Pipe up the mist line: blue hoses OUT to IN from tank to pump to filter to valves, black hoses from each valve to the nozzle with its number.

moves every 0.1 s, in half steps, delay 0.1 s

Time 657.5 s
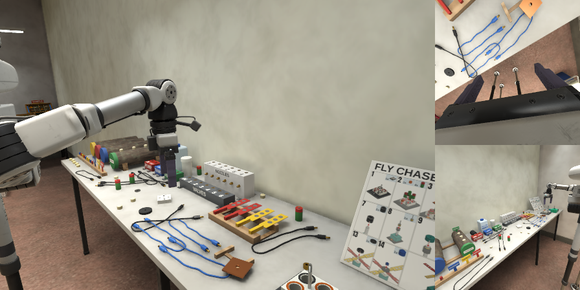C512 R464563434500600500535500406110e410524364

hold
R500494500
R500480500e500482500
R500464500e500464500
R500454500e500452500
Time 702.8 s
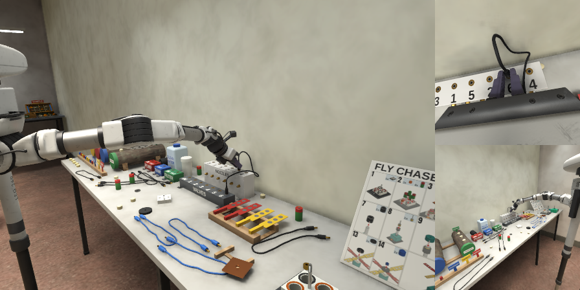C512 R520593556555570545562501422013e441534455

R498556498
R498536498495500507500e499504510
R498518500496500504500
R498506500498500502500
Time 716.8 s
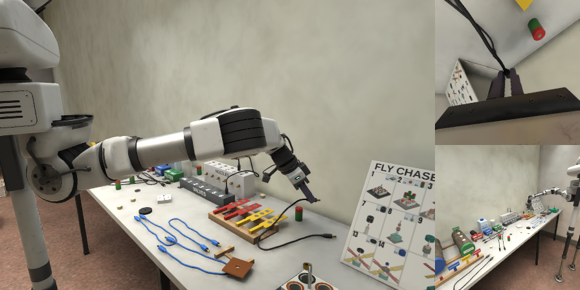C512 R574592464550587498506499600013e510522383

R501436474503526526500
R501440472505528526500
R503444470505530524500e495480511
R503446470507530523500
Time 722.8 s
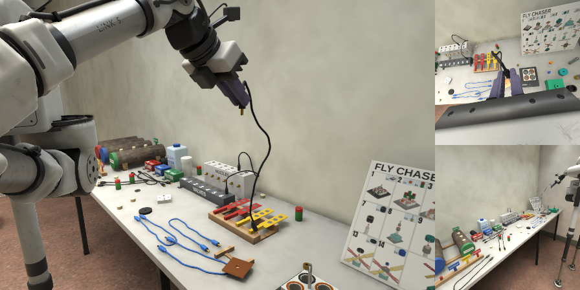C512 R513510396551571549570500428013e434511304

B494518511
B492524514
B490528517
B488533520
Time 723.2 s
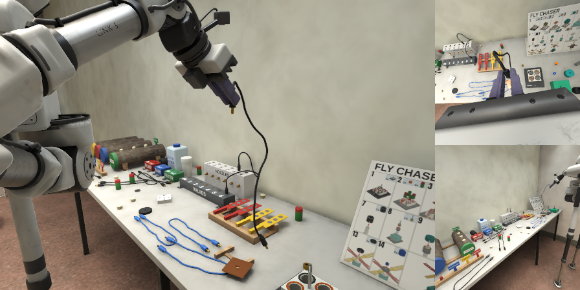C512 R506510407549571551572500431013e430511313

B487537522
B486540523
B485542525
B484544526
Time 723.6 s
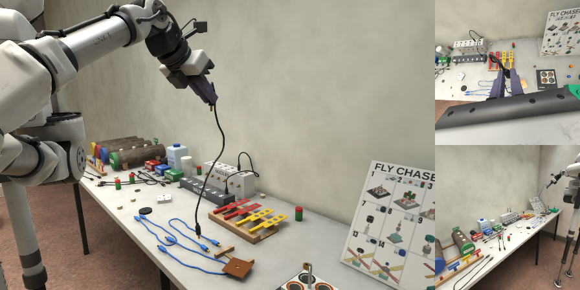C512 R493510428546571554576500435013e422511330

B483545527
B483545527
B483545527
B483544527
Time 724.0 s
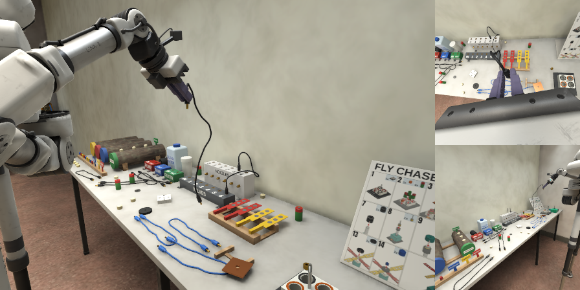C512 R474510452542571557581500441013e412511349

B484543526
B485540524
B487537522
B488533520
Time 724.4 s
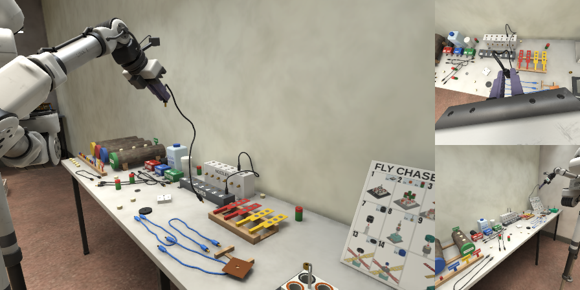C512 R456510473537571560585500447013e401511365

B490529517
B491524514
B493519511
B495513509
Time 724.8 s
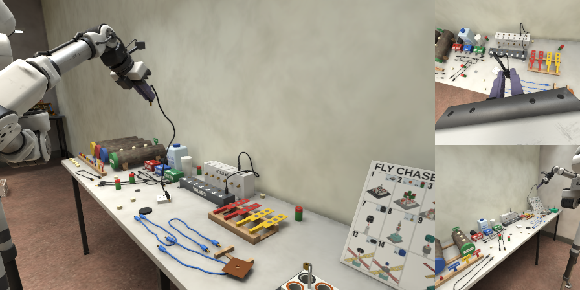C512 R443510486535571562587500451013e394511375

B498508505
hold
hold
hold
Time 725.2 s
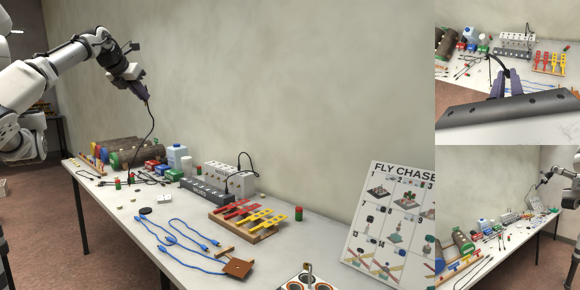C512 R440510489534571562588500452013e393511377

hold
hold
hold
hold
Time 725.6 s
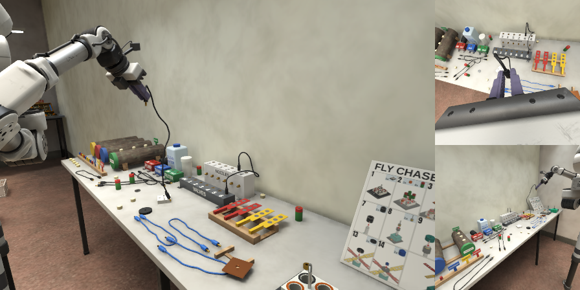C512 R440510489534571562588500452013e393511377

hold
hold
hold
hold
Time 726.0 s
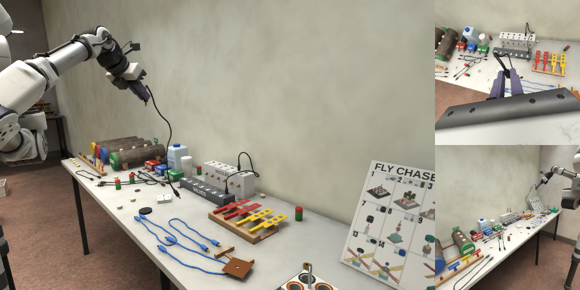C512 R440510489534571562588500452013e393511377

hold
hold
hold
hold
